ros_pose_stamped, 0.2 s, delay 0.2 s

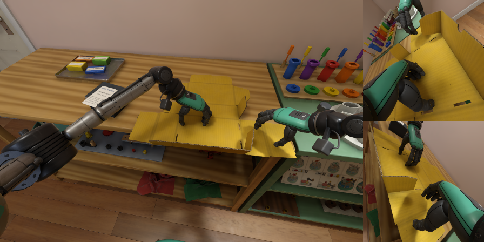R 490 -199 903, 14 17 -98, 66 72 22, 63, tips 15 8 124, 21 86 126, 4 86 125, -12 87 121, -27 88 109. L 526 47 877, 0 -1 -100, -19 98 -1, 64, tips 15 -6 124, 20 -85 125, 4 -84 125, -12 -87 122, -28 -89 109. Base. Head 10 43. Camera 115 14 1336, 66 13 -74, 17 -98 -1
right_pose: {position: {x: 0.4896, y: -0.1986, z: 0.9034}, orientation: {x: 0.362, y: 0.926, z: 0.103, w: 0.034}}
right_gripper: {position: 0.0632}
right_thumb: {thumb_x: 0.0151, thumb_y: 0.0076, thumb_z: 0.1244}
right_index: {index_x: 0.0210, index_y: 0.0857, index_z: 0.1257}
right_middle: {middle_x: 0.0042, middle_y: 0.0857, middle_z: 0.1252}
right_ring: {ring_x: -0.0120, ring_y: 0.0866, ring_z: 0.1214}
right_little: {little_x: -0.0272, little_y: 0.0882, little_z: 0.1092}
left_pose: {position: {x: 0.5259, y: 0.0467, z: 0.8766}, orientation: {x: -0.098, y: 0.995, z: -0.003, w: 0.001}}
left_gripper: {position: 0.0642}
left_thumb: {thumb_x: 0.0148, thumb_y: -0.0056, thumb_z: 0.1238}
left_index: {index_x: 0.0205, index_y: -0.0855, index_z: 0.1250}
left_middle: {middle_x: 0.0040, middle_y: -0.0841, middle_z: 0.1246}
left_ring: {ring_x: -0.0124, ring_y: -0.0868, ring_z: 0.1216}
left_little: {little_x: -0.0276, little_y: -0.0889, little_z: 0.1088}
base: {forward: 0.0000, left: 0.0000, turn_left: 0.000}
head: {pan: 0.176, tilt: 0.750}

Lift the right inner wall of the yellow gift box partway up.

right_pose: {position: {x: 0.4574, y: -0.2524, z: 0.8952}, orientation: {x: 0.228, y: 0.962, z: 0.151, w: 0.026}}
right_gripper: {position: 0.0635}
right_thumb: {thumb_x: 0.0149, thumb_y: 0.0076, thumb_z: 0.1244}
right_index: {index_x: 0.0211, index_y: 0.0861, index_z: 0.1257}
right_middle: {middle_x: 0.0041, middle_y: 0.0858, middle_z: 0.1252}
right_ring: {ring_x: -0.0121, ring_y: 0.0865, ring_z: 0.1213}
right_little: {little_x: -0.0271, little_y: 0.0887, little_z: 0.1093}
left_pose: {position: {x: 0.5243, y: 0.0495, z: 0.8593}, orientation: {x: -0.098, y: 0.995, z: 0.002, w: -0.005}}
left_gripper: {position: 0.0621}
left_thumb: {thumb_x: 0.0155, thumb_y: -0.0079, thumb_z: 0.1242}
left_index: {index_x: 0.0209, index_y: -0.0842, index_z: 0.1253}
left_middle: {middle_x: 0.0045, middle_y: -0.0847, middle_z: 0.1249}
left_ring: {ring_x: -0.0125, ring_y: -0.0867, ring_z: 0.1216}
left_little: {little_x: -0.0277, little_y: -0.0883, little_z: 0.1093}
base: {forward: 0.0001, left: 0.0000, turn_left: 0.000}
head: {pan: 0.176, tilt: 0.748}
